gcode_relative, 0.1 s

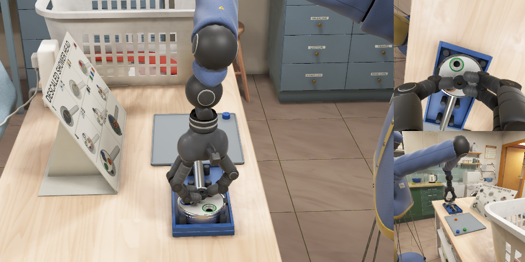R 550 144 63, 1 0 -100, 87 49 1, 16, tips 0 -22 158, 15 16 160, -15 17 160. Base. Camera 291 1280 881, 20 -85 -49, -97 -23 0

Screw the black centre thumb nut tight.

G91 G1 X-0.8 Y-0.5 Z0.0 A0.1 B0.1 C-0.2 S1.5
